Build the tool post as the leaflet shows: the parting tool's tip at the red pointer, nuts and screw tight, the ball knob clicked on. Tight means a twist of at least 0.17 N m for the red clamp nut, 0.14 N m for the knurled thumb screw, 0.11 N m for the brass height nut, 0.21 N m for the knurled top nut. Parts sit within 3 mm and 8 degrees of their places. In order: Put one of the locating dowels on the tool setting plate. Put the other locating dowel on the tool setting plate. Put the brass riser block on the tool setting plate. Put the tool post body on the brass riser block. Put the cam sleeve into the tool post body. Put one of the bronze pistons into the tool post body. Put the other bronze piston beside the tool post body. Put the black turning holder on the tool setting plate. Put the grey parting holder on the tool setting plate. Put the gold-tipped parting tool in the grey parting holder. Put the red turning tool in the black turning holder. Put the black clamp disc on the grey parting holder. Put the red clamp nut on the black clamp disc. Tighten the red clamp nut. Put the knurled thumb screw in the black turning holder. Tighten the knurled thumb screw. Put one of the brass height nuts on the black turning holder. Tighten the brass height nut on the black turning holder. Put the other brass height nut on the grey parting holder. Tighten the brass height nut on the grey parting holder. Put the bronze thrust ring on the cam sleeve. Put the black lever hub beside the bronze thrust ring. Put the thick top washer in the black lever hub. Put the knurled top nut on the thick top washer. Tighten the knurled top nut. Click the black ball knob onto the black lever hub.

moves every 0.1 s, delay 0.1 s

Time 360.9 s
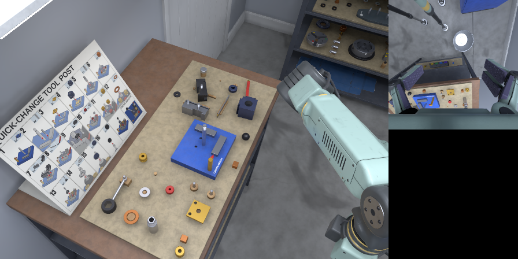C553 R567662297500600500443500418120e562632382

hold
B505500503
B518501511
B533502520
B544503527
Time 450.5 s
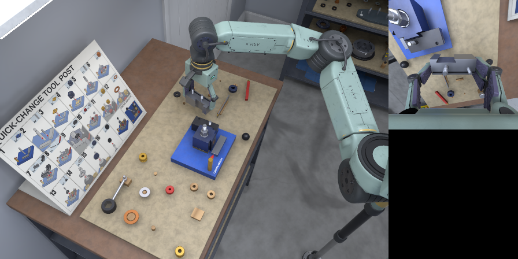C553 R507694430500600501429499570086e595651435

R515469469500536500500
R515469469499536500500
R515469468499536500500e507483493
R515468467500537500500e505486494
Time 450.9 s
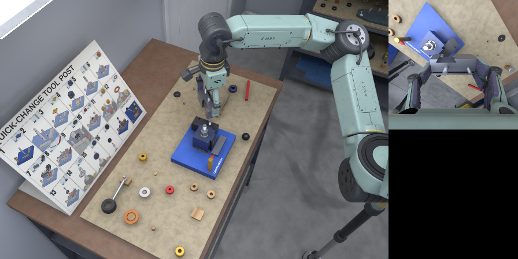C553 R514681416500600501477499597086e600639431

R514471470500535500500e502489495
R514473471499534500500e503487493
R512485475499529500500e501496497
R509498481500522500500e500502501
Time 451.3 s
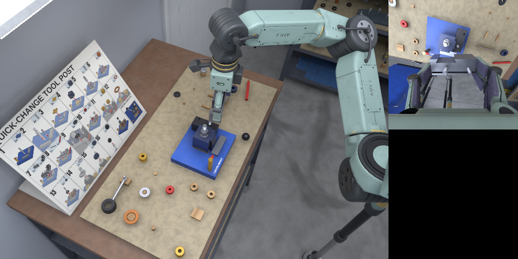C553 R519669402500600501528499596086e602634428

R505515489500513500500
R502528495499506500500
R501536498499502500500
R500537500
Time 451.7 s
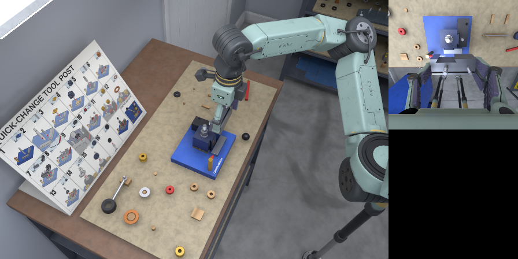C553 R521679398501600501545499589086e603636429

R500530500
R500521500
R501509500
R500502500
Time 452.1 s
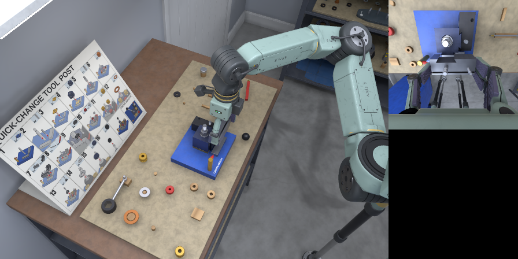C553 R521691398501600500545499589086e604642432

hold
hold
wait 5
R501498500
R501499500
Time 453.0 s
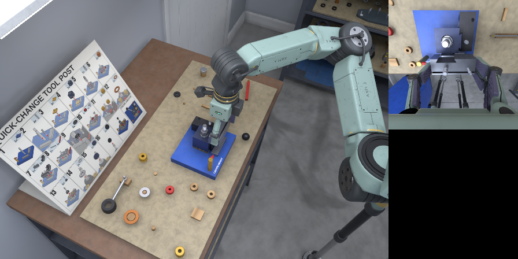C553 R521692398501600500545499590086e604642432

R500501499
R500502499
R501502500
R501501500
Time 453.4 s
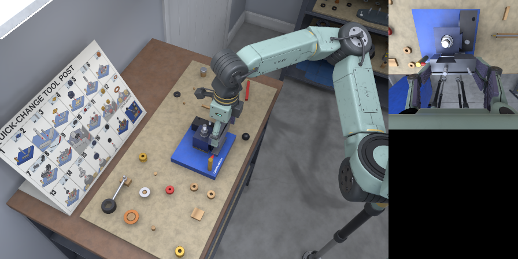C553 R521693398501600500545499590086e604643433

hold
hold
hold
R500500500
R500504500
